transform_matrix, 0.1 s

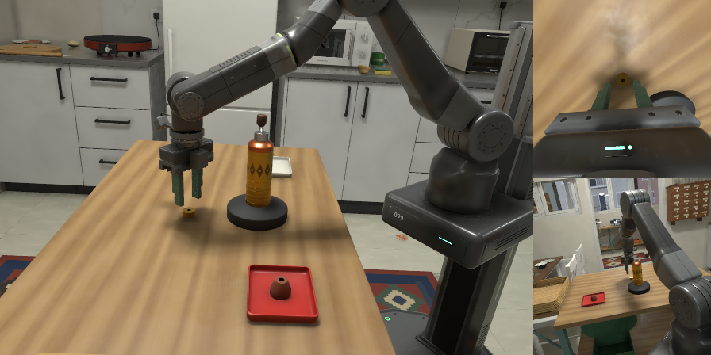R 636 -281 50, 0 0 -100, -95 -31 0, 40. Camera 991 470 452, -55 -74 -39, -81 58 6
matrix: 0.313 -0.950 0.000 0.636 -0.950 -0.313 -0.004 -0.281 0.004 0.002 -1.000 0.050; gripper: 0.040

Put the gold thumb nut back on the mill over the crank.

matrix: 0.310 -0.951 0.001 0.635 -0.951 -0.310 -0.005 -0.282 0.005 0.000 -1.000 0.046
